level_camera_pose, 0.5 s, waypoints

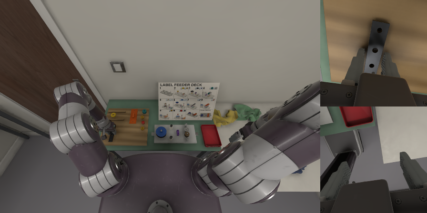R 406 584 202, 1 100 0, 100 -1 0, 94. L -348 822 343, 0 100 0, 100 0 0, 34. Base. Head 0 55. Camera 1695, 0 82 57, 100 0 0
R601646301501600500600499500094 L413705336500600500600500500034 B500500500 E500500

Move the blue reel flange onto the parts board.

R601646300 L416687336500600501600500500038
